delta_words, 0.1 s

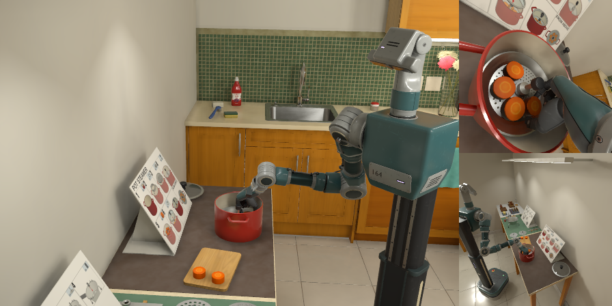R 88 850 1617, 17 98 9, -81 8 58, 29, tips 14 17 124, 15 77 125, 6 44 64, -10 43 56, -22 42 51. Base. Camera 912, 1 34 94, 100 -2 0

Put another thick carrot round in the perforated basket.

R up 7 near 1 open 1t500499500i500501500m500499509r500498507l501498506
